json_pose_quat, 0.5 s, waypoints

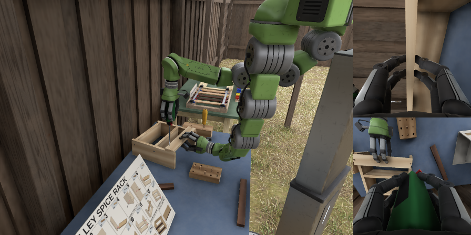R 499 235 298, 1 3 -100, -46 89 3, 18, tips 20 -16 144, 18 18 145, -18 18 146, -18 -18 145. L 539 104 104, 94 35 0, 0 0 -100, 8, tips 18 8 145, 18 -15 146, -18 -15 146, -18 9 145. Base. Camera -292 890 790, 68 -60 -43, -65 -76 3
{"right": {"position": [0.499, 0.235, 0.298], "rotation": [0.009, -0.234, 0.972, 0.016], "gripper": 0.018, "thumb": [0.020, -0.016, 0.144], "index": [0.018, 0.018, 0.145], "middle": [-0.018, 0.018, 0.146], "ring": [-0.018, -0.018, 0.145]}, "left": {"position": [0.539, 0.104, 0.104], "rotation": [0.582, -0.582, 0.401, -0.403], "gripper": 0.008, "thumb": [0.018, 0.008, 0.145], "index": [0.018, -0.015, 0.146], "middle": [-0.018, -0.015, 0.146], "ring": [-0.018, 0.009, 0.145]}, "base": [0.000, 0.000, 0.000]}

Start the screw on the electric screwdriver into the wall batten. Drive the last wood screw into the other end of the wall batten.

{"right": {"position": [0.499, 0.230, 0.279], "gripper": 0.003, "thumb": [0.019, 0.013, 0.127], "index": [0.019, -0.024, 0.117], "middle": [-0.017, -0.023, 0.122], "ring": [-0.017, 0.022, 0.122]}, "left": {"position": [0.537, 0.106, 0.096], "rotation": [0.582, -0.585, 0.401, -0.398], "gripper": 0.000, "thumb": [0.018, -0.021, 0.125], "index": [0.018, 0.032, 0.113], "middle": [-0.018, 0.031, 0.113], "ring": [-0.018, -0.031, 0.114]}, "base": [-0.001, 0.000, 0.000]}
